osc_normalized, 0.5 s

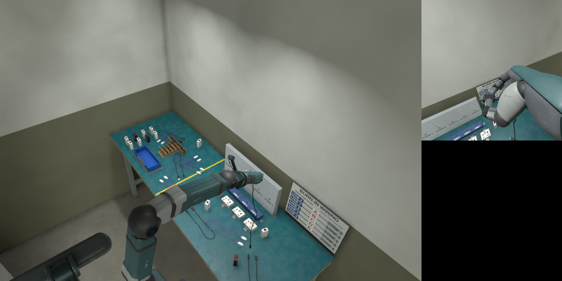R 68 -613 642, 52 -54 -66, -75 -65 -6, 4, tips 17 32 109, 18 57 111, 6 45 63. Base. Camera -468 156 1617, 55 -53 -65, -68 -73 1

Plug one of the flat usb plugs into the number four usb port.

[-0.033, -0.024, 0.001, -0.021, 0.004, -0.004, 1.00, -0.018, -0.083, 0.069, -0.018, 0.060, 0.088, 0.000, 0.006, -0.010, 0.000, 0.000, 0.000]
